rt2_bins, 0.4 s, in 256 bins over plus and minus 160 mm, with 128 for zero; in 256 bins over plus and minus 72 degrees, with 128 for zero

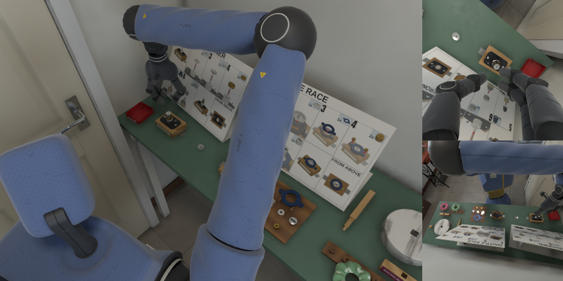R 659 206 160, 7 4 -100, -17 98 3, 23, tips 0 -24 177, 15 22 178, -15 22 178. Base. Camera -47 -351 930, 57 32 -76, 42 -90 -6

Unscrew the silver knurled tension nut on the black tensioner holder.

0 136 138 123 125 133 107 216 128 128 128 128 128 128 128 128 128 128 128 128
